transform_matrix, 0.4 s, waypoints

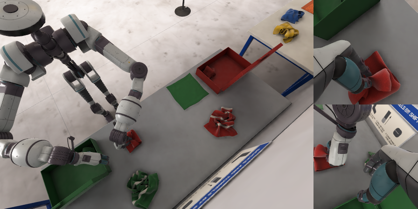R 776 -147 1014, 0 0 -100, 71 70 0, 56, tips 21 20 154, 30 96 154, 6 96 154. L 738 43 869, 0 50 -86, 0 86 50, 1, tips 21 -39 154, 31 -61 154, 5 -61 153. Base. Camera 1099 145 1988, -38 20 -90, 59 80 -7
right matrix: -0.702 0.712 -0.003 0.776 0.712 0.702 0.003 -0.147 0.004 0.000 -1.000 1.014; gripper: 0.056; thumb: 0.021 0.020 0.154; index: 0.030 0.096 0.154; middle: 0.006 0.096 0.154
left matrix: -1.000 0.002 0.003 0.738 0.003 0.863 0.505 0.043 -0.002 0.505 -0.863 0.869; gripper: 0.001; thumb: 0.021 -0.039 0.154; index: 0.031 -0.061 0.154; middle: 0.005 -0.061 0.153
base: 0.000 0.000 0.000

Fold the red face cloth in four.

right matrix: -0.702 0.712 -0.003 0.775 0.712 0.702 0.003 -0.147 0.004 0.000 -1.000 1.014; index: 0.030 0.096 0.155; middle: 0.006 0.096 0.155
left matrix: -1.000 0.002 0.003 0.738 0.003 0.863 0.505 0.049 -0.002 0.505 -0.863 0.872; gripper: 0.058; thumb: 0.021 -0.016 0.153; index: 0.029 -0.099 0.154; middle: 0.006 -0.096 0.154
